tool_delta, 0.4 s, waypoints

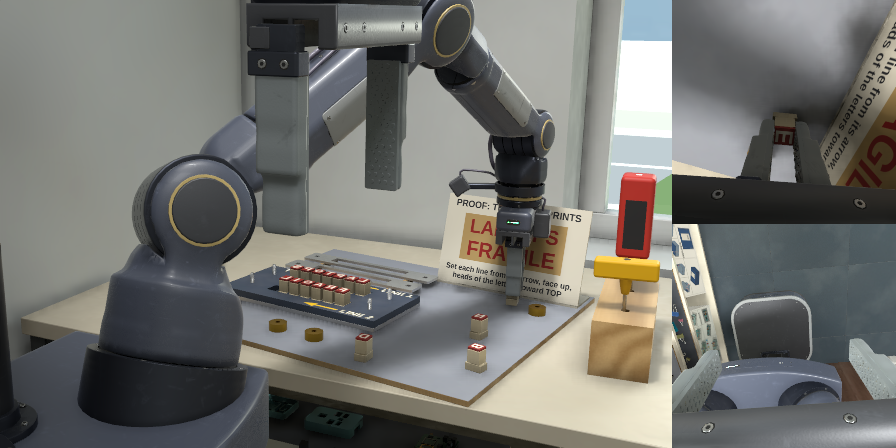R 3 89 449, 0 100 0, -43 0 -90, 110. L 263 385 1206, 0 100 0, 32 0 95, 16. Base. Camera 427, 0 24 97, 100 -1 0

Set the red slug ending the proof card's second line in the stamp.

R500500500500500500500 L539494445500500569491 B500500500
